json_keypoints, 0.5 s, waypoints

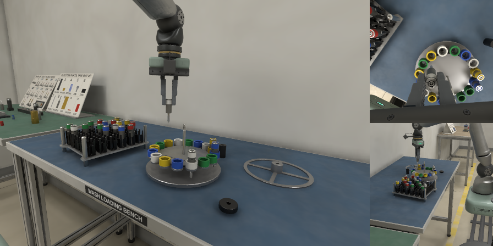R 517 57 187, 0 0 -100, 62 -78 0, 18. Camera 63 -293 243, 82 53 -21, 55 -84 3
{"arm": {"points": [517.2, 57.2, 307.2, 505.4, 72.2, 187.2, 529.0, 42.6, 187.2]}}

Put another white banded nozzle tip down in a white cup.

{"arm": {"points": [566.1, -43.8, 279.9, 560.3, -36.0, 159.9, 572.7, -51.6, 160.0]}}
